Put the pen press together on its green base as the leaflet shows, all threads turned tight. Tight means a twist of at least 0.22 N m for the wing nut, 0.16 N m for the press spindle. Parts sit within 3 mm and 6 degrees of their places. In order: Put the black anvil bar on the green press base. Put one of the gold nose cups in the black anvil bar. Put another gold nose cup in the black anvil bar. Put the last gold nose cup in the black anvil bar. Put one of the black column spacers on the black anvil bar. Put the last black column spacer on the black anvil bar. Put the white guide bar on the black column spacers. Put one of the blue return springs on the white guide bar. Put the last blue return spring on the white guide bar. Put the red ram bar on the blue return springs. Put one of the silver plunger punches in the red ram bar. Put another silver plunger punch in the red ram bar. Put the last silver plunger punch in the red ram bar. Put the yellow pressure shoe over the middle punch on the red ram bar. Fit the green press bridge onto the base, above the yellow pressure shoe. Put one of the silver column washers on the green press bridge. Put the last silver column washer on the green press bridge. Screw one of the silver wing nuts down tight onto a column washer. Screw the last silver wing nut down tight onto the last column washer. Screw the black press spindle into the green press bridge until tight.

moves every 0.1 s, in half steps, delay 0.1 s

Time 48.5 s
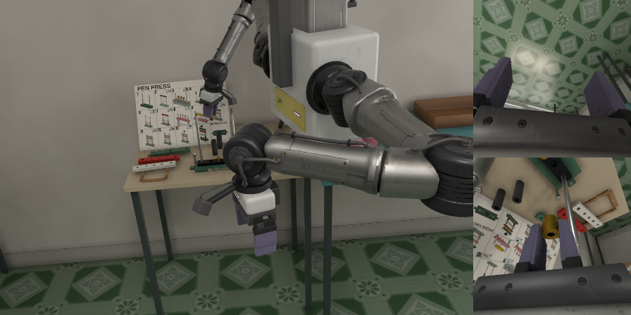C527 R461664662478597512452500412020e517559687 L498631420500600500471500596094e576590394

R486606501
R487606500
R487600500
R487592500
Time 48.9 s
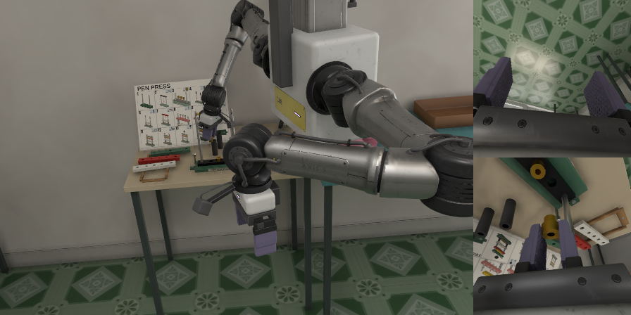C527 R458690662478597512452500412020e502581690 L498631420500600500471500596094e576590394

R493572501
R498548499
R500522500
hold
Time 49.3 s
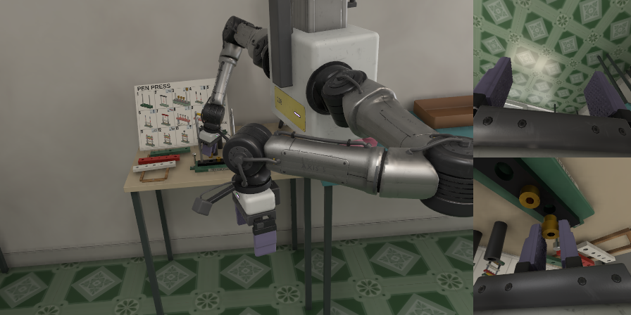C527 R456704662478597513452500412020e496590689 L498631420500600500471500596094e576590394

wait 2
R500500500
R500502500
R499506502
R499510502
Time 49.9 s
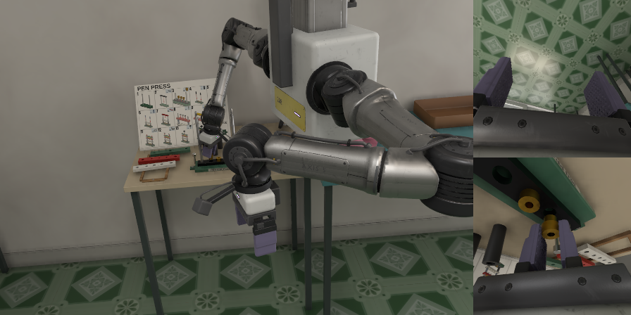C527 R456704662478597513452500412020e496591689 L498631420500600500471500596094e576590394

R502510501
R502510501
R500510500
R500510500
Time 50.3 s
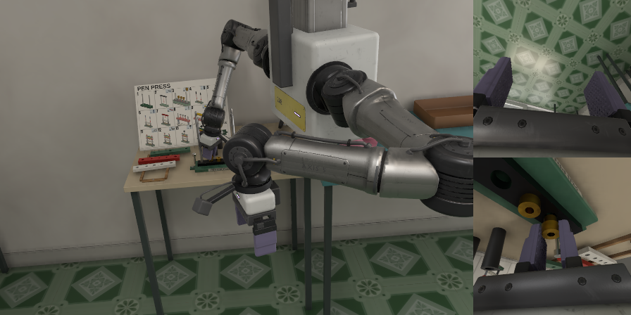C527 R456707662478597513452500412020e495592688 L498631420500600500471500596094e576590394

R500510500502500501500
R500510500
R500510500
R500508500
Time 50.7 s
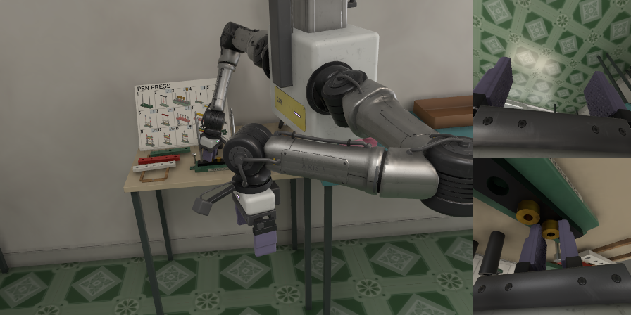C527 R456709662477596513452501412020e494594688 L498631420500600500471500596094e576590394

hold
hold
R500500500500500500511
hold
hold
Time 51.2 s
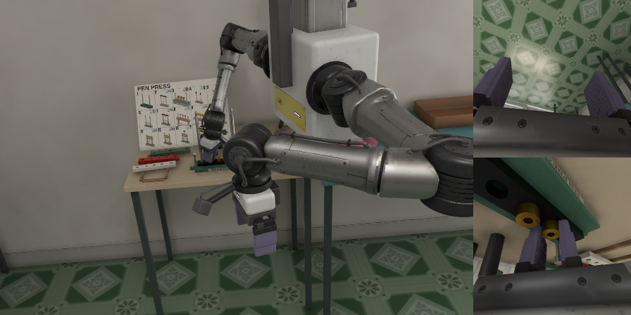C527 R456709662477596513452501412020e494594688 L498631420500600500471500596094e576590394

hold
R499496497
R505466496
R510434494
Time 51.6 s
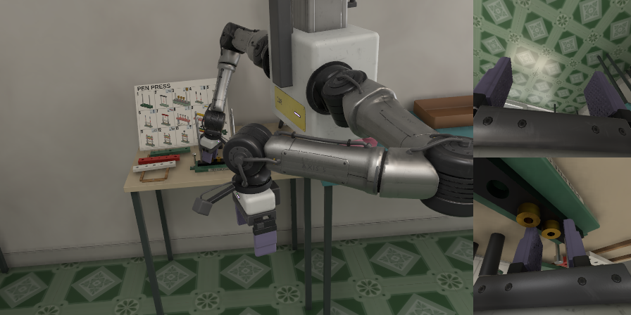C527 R457707661477596513452500412031e495592688 L498631420500600500471500596094e576590394

R510408498
R504396500500498500507e554424508
R500390500
R502390501498502499500
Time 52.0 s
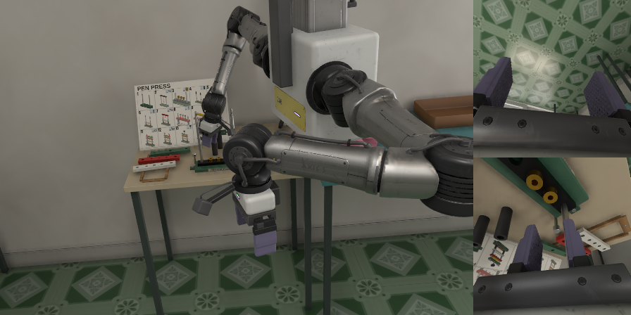C527 R458688661477596513452501412031e502581690 L498631420500600500471500596094e576590394

R513396509498512499500
R526406518500524500500
R543436530500540500500e563442488
R557468537500554500500e557464491
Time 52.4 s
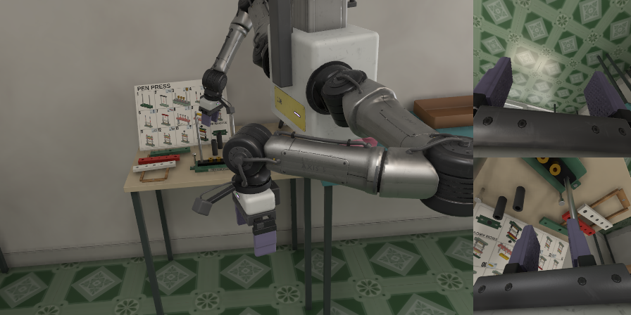C527 R463666665479596517438500421038e518561687 L498631420500600500471500596094e576590394

R564490541500560500500e547478493
R564496541500560500500e547482493
R563498543500558500500
R564498541500558500500
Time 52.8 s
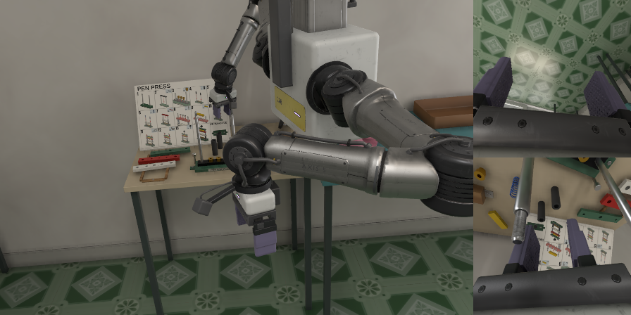C527 R477665673488596524411500455038e528556686 L498631420500600500471500596094e576590394

R564498541500558500500
R564498541498558499500e546486490
R564496541498558499500
R565498539500558500500
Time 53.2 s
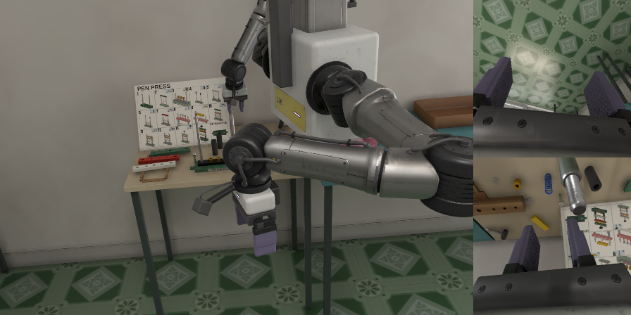C527 R491664682499597525400500496038e537553683 L498631420500600500471500596094e576590394

R564500538501558498500
R562506537501558498500e531498492
R557532534500552500500e520522504
R549562528500544500500e507544517
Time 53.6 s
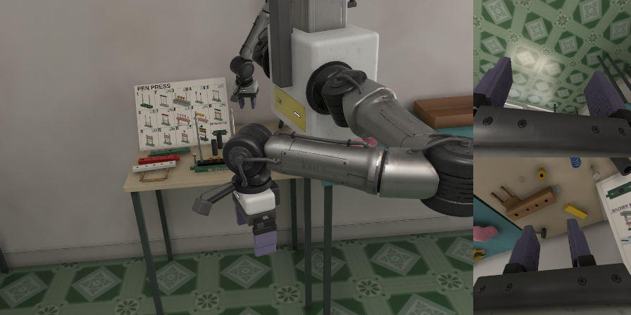C527 R504667690509597524407500537038e543553682 L498631420500600500471500596094e576590394

R528588515500526500500e480568530
R509602505e463582535
R500606500e455586533
R500600500e455582526
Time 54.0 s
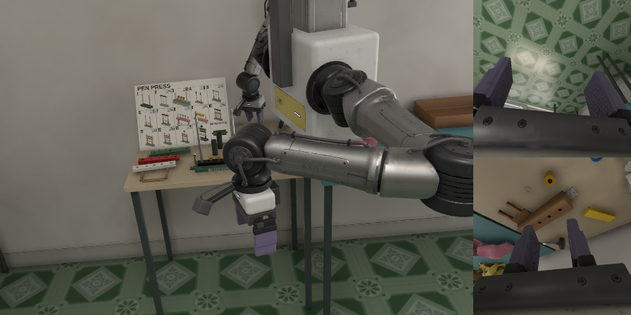C527 R507685692512597523412500548038e539565687 L498631420500600500471500596094e576590394

R500578500e459564517
R498552499e470544509
R500526500
hold
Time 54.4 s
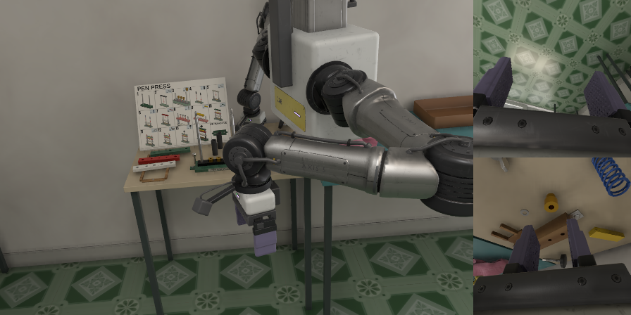C527 R507700692512597523412500548038e531579691 L498631420500600500471500596094e576590394

hold
hold
R500524504e473512504
R503546508e441530505
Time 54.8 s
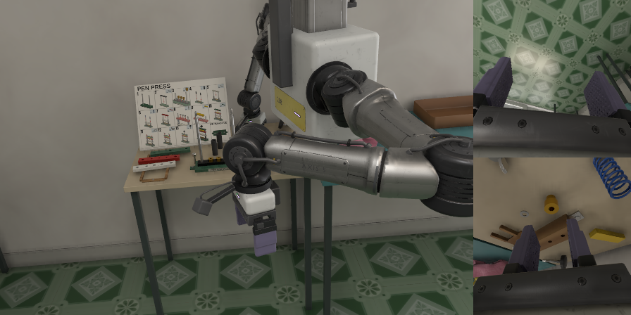C527 R508702693512597523412500548038e529580692 L498631420500600500471500596094e576590394

R502552510e430532504
R504542509e443526501
R506534510e457522500
R503528506e462522498
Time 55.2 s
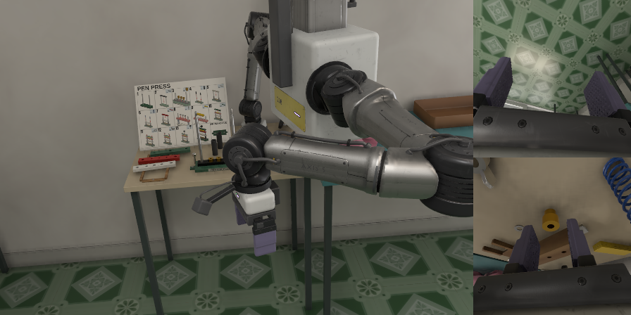C527 R508711694512597523412500548038e518585692 L498631420500600500471500596094e576590394

R501516503e480514499
hold
hold
R503498499500502500462
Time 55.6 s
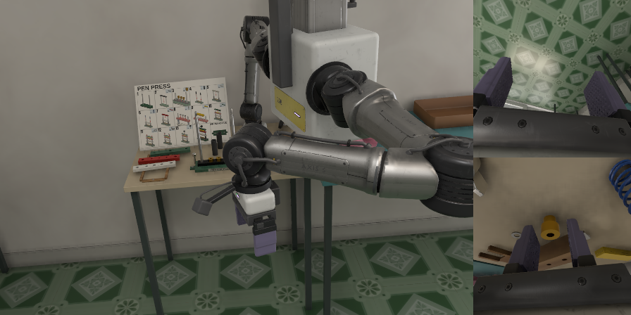C527 R509713695512597523412500548038e514588692 L498631420500600500471500596094e576590394

R501500498
hold
hold
hold
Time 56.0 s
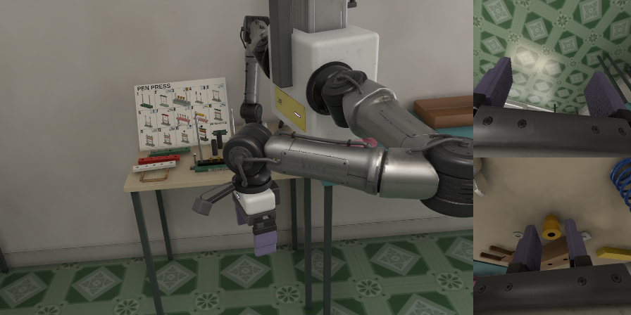C527 R509713695512597523412500548028e514588692 L498631420500600500471500596094e576590394

hold
hold
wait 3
R496466498500504500500e510470498
R489434494500514500500e517436498
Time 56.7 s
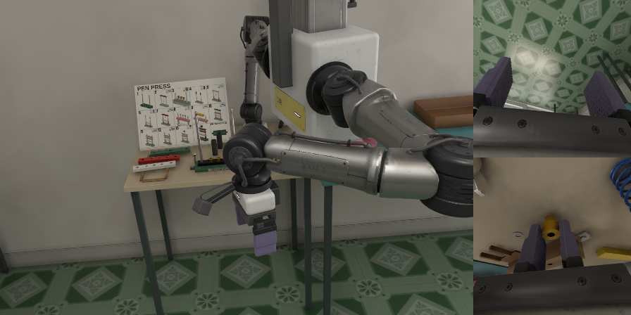C527 R509713695512597523413500549021e515586692 L498631420500600500471500596094e576590394

R477424488501532498500e512434495
R462434478500548500500e516448495
R457438470498558499500e525462495
R458440469498560499500
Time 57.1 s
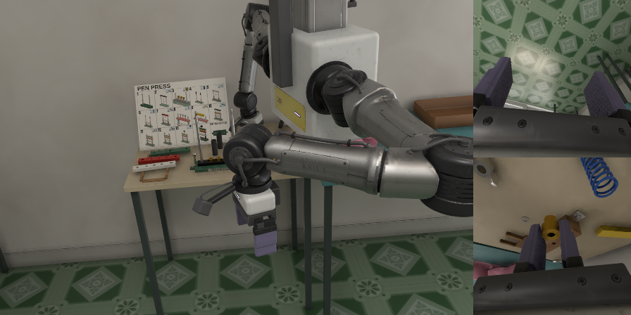C527 R503698691518597519428500570021e519574691 L498631420500600500471500596094e576590394

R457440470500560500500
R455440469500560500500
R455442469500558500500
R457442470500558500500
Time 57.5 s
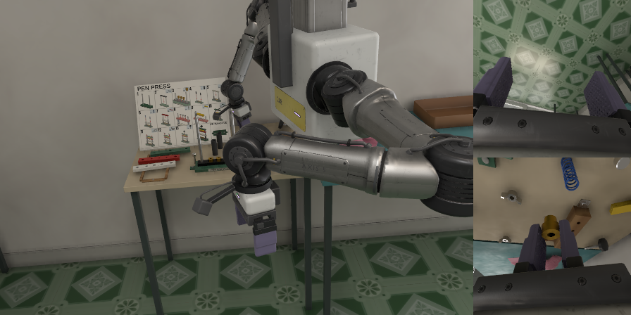C527 R494685685524597509465500594021e524569690 L498631420500600500471500596094e576590394

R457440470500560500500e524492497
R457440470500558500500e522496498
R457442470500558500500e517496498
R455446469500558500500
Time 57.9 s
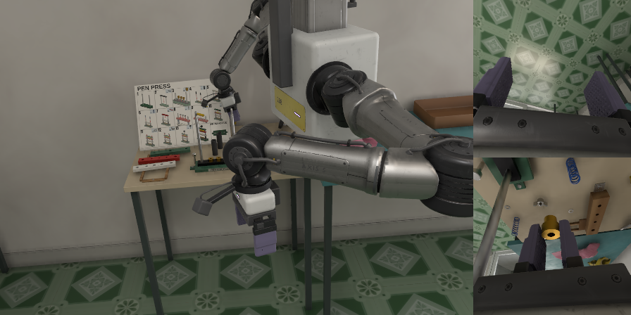C527 R485672678526597499508500600020e528567689 L498631420500600500471500596094e576590394

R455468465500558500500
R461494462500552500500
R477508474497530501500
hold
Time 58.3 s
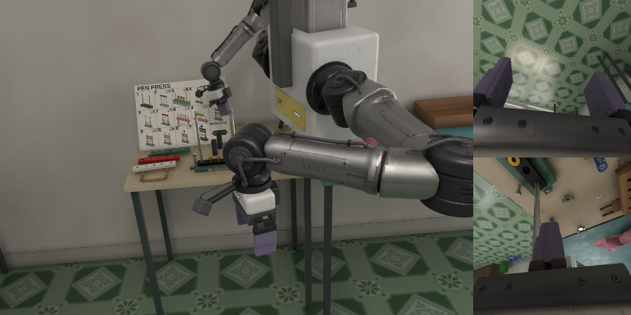C527 R476667671523597489545500589000e526569690 L498631420500600500471500596094e576590394

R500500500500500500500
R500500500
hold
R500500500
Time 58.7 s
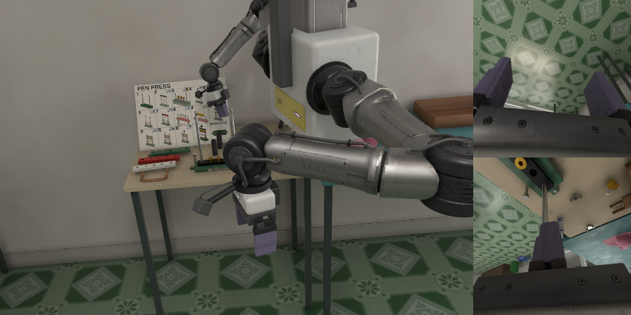C527 R476667671523597488546500589000e526569690 L498631420500600500471500596094e576590394

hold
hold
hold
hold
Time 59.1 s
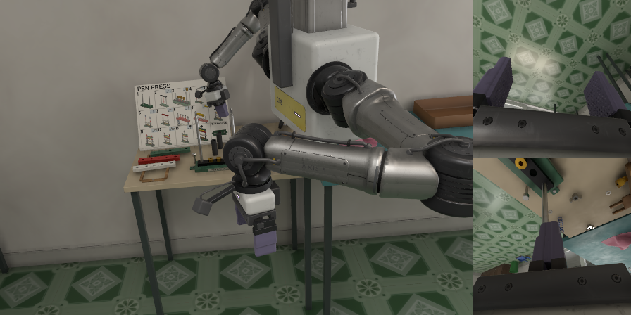C527 R476667671523597488546500589000e526569690 L498631420500600500471500596094e576590394

hold
R509504514507516504535
R519508528514532507500
R531518535520542508500
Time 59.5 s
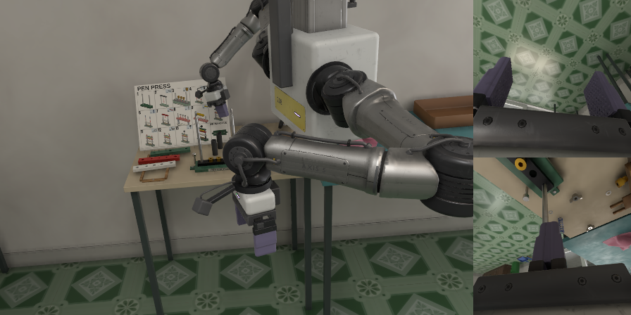C527 R476667672522597489550499587000e526568690 L498631420500600500471500596094e576590394

R541528533522546509500
R548536530522548509500e521490495
R551540527521548511500e520498497
R554544526523548512500e519504499
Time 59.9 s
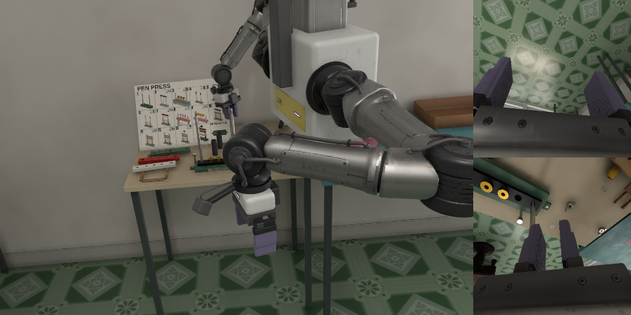C527 R484673679513599498575491565025e531565688 L498631420500600500471500596094e576590394

R556544523524550510500e518512500
R556544523524550510500e526522502
R558544524524550510500e539532503
R558546526524550510500e546542502
